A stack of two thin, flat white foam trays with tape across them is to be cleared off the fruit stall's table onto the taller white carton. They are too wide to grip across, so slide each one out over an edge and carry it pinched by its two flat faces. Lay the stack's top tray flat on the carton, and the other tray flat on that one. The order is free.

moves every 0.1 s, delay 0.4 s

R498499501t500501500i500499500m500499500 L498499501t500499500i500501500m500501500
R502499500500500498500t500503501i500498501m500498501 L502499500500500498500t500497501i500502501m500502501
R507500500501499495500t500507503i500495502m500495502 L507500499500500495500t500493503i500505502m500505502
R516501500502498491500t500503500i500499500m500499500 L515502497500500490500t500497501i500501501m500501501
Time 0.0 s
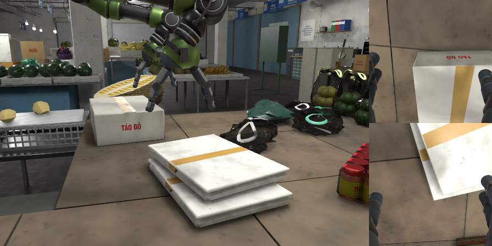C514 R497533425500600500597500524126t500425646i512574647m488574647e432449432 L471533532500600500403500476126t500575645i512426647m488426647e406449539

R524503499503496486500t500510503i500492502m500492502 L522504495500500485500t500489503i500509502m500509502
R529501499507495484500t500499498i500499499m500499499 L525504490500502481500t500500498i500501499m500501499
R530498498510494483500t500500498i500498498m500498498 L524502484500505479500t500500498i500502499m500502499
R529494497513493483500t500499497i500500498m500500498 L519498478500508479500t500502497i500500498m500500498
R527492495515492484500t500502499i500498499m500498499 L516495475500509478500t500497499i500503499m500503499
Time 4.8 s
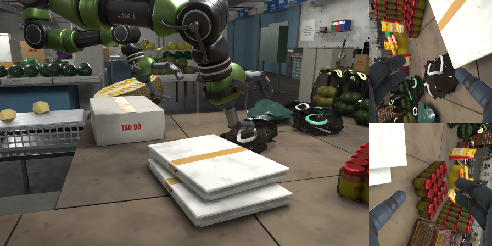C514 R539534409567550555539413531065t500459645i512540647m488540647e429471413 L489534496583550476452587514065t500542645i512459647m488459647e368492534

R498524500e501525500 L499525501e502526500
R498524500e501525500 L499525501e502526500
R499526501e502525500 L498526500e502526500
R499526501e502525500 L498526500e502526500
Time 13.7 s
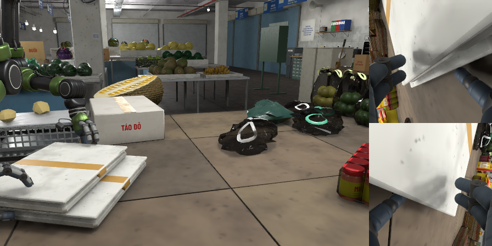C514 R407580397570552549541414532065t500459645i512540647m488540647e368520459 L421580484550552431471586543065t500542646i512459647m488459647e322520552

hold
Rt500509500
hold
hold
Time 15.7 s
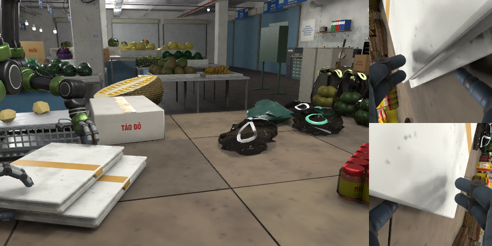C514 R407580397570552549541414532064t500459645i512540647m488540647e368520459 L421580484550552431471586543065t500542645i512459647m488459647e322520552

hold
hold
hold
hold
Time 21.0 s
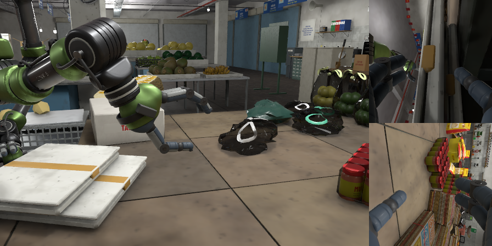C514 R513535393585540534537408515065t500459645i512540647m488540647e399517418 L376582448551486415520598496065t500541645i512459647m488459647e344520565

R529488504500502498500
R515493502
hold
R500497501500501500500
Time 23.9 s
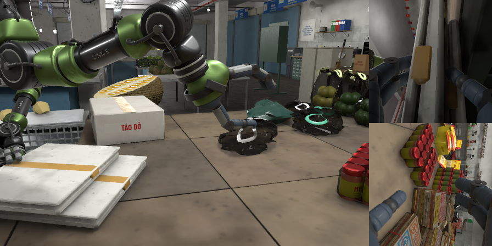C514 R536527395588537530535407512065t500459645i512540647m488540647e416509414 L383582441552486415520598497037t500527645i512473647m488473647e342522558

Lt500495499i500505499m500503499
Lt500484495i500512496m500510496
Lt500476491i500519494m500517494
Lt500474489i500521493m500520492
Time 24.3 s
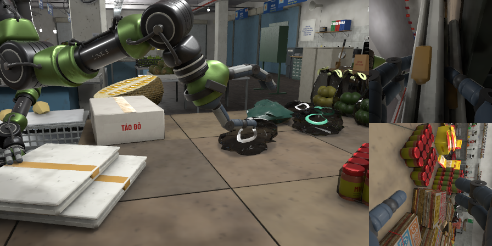C514 R536527395588537530535407512065t500459645i512540647m488540647e416509414 L383582441552486415520598497033t500525645i512474647m488478647e342522558

Lt500476490m500520493
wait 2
L499491500
L500481501
L502470503500499499500
L506462508500496499500
L515459519500491499500
L524459529500486499500
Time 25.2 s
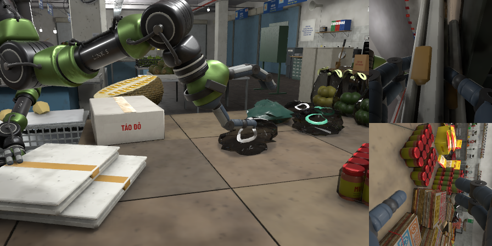C514 R536527395588537530535407512065t500459645i512540647m488540647e416509414 L383581441552487415520598497030t500523644i512475646m488478646e341521560

L531462538500483499500
L534463541499481499500
L535464543499479499500
L536465543499478498500
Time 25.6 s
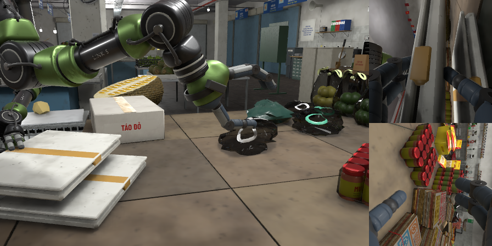C514 R536527395588537530535407512065t500459645i512540647m488540647e416509414 L386569445557487419520598499030t500523644i512475646m488478646e340519568

L535469542500477498500
L532474540500477498500
L528481537500476499500
L525487535499476499500
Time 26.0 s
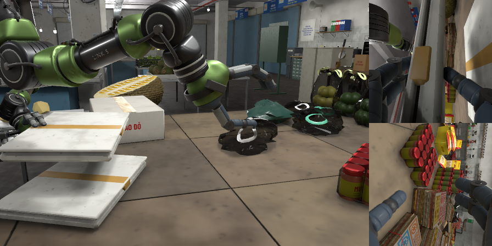C514 R536527395588537530535407512065t500459645i512540647m488540647e416509414 L400555461576488436519598504030t500523644i512475646m488478646e336516576

L521493531499476499500
L519496529500476498500
L518498528500475498500
L518498527500475498500
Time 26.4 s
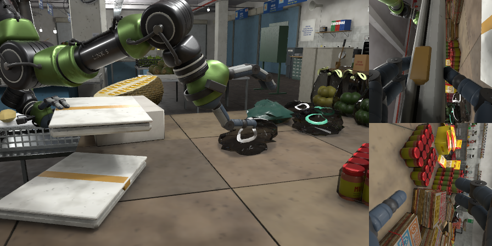C514 R536527395588537530535407512065t500459645i512540647m488540647e416509414 L410548473589488455518598508030t500523644i512475646m488478646e333516576

L517499527500476499500
L517499527501476499500
L518499527501476499500
L518499528501476499500
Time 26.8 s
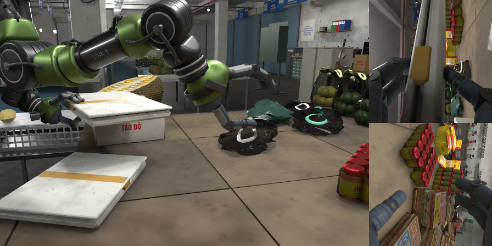C514 R536527395588537530535407512065t500459645i512540647m488540647e416509414 L417547484597487482515598513030t500523644i512475646m488478646e334518571

L518498527500477499500
L518499527500477500500
L518499527500476500500
L519499528501476500500
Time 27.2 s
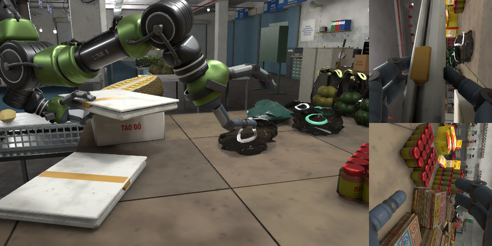C514 R536527395588537530535407512065t500459645i512540647m488540647e416509414 L424547494599487510511598517030t500523644i512475646m488478646e335520563

L519499528501476499500
L519499528501477499500
L519499528501477500500
L519498528500477500500
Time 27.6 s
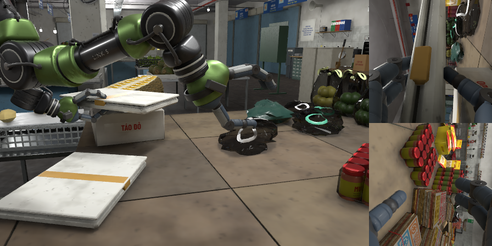C514 R536527395588537530535407512065t500459645i512540647m488540647e416509414 L431547505591487540505598519030t500523644i512475646m488478646e337522554

L519498528500476500500
L519499527500477500500
L518499526501478500500
L517499524501480500500
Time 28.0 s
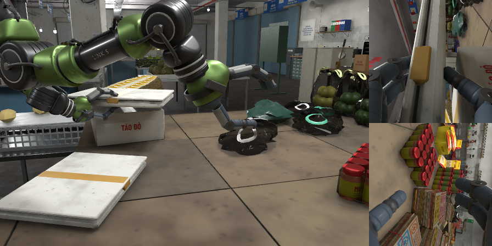C514 R536527395588537530535407512065t500459645i512540647m488540647e416509414 L437547514579487560501598520030t500523644i512475646m488478646e342523544

L513499519501484500500
L509499514501489500500
L504499508500494500500
hold
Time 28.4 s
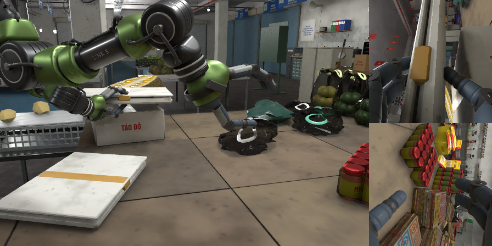C514 R536527395588537530535407512065t500459645i512540647m488540647e416509414 L443547524559487579496598520030t500523644i512475646m488478646e351523535

hold
L499499501501500501500
hold
hold
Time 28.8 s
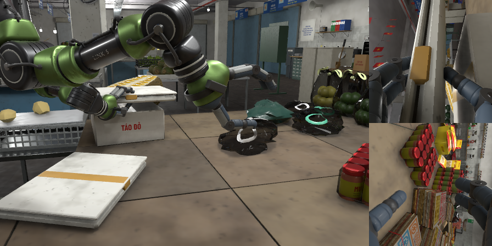C514 R536527395588537530535407512065t500459645i512540647m488540647e416509414 L446547529549487586493598519030t500523644i512475646m488478646e355522532

L499499500501500500500
L499503501
L499510501
L499519502
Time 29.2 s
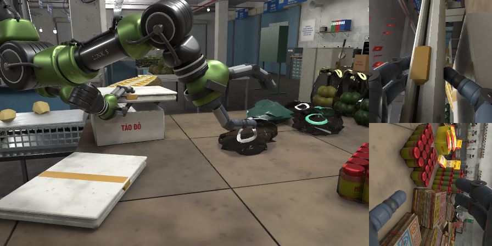C514 R536527395588537530535407512065t500459645i512540647m488540647e416509414 L446547529549487586492598519030t500523644i512475646m488478646e355522532

L499525503501501500500
L499526503
L499521502
L499514501t500488496i500511497m500510497
L499507501t500499500i500501500m500501500
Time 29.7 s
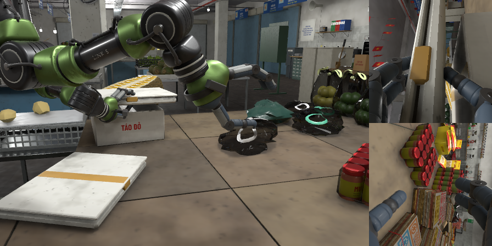C514 R536527395588537530535407512065t500459645i512540647m488540647e416509414 L446552529549486586493598519030t500523644i512475646m488478646e356522531

Lt500501500i500498500m500498500
Lt500502500i500497500m500497500
Lt500503500i500497500m500497500
L500500501499500500500t500507500i500494500m500492500
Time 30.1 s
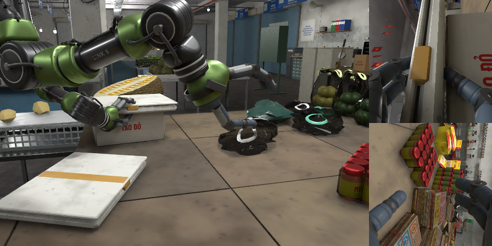C514 R536527395588537530535407512065t500459645i512540647m488540647e416509414 L446558529549486586493598520031t500524645i512474647m488478647e357521530

Li500495500
Li500498500
Lt500502501
hold
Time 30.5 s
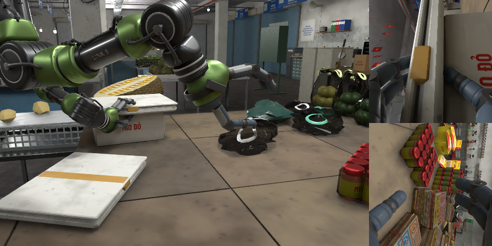C514 R536527395588537530535407512065t500459645i512540647m488540647e416509414 L446558529549486586493598520037t500527645i512471647m488474647e357521530

L500499496t500502501i500499500m500499500
L503499489
L507499478t500504500i500497500m500497500
L511498467
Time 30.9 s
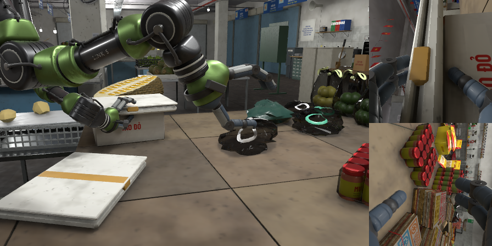C514 R536527395588537530535407512065t500459645i512540647m488540647e416509414 L447559529549487586493598519048t500533645i512468647m488468647e357521530

L512490464t500504500i500496500m500495500
L510477469
L504470485t500503500i500497500
R498498501 L497471503
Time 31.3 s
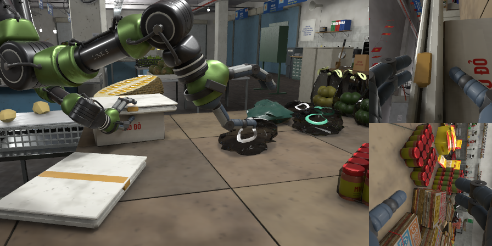C514 R536527395588537530535407512065t500459645i512540647m488540647e416509414 L450558521549486586493598519054t500536646i512465647m488466647e361520526

L491480520
L489489529
L487495533
L486498535
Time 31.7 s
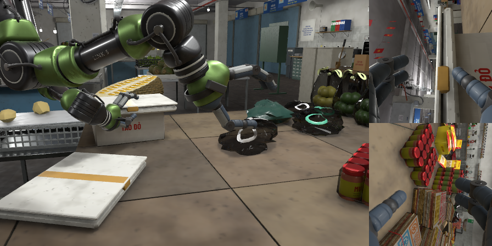C514 R536527395588537530535407512065t500459645i512540647m488540647e416509414 L451550516549487586493598519059t500539646i512463647m488463647e364519522

L487500532
L489500528
L492500520
hold
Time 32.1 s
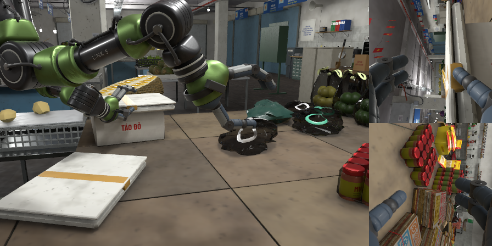C514 R536527395588537530535407512065t500459645i512540647m488540647e416509414 L448548526549487586493598519060t500539646i512462647m488462647e357521530

hold
hold
hold
L502499493
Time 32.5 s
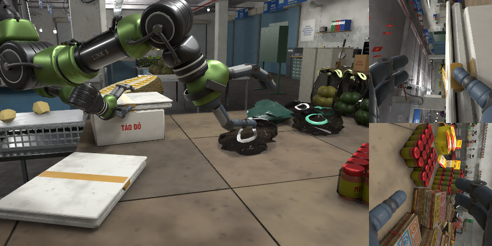C514 R536527395588537530535407512065t500459645i512540647m488540647e416509414 L445548534549487586493598519060t500539646i512462647m488462647e352522535

L505499483500501500500
L507500469500504500500
L506501461500508500500
L498502465500514500500
L490502475500519500500
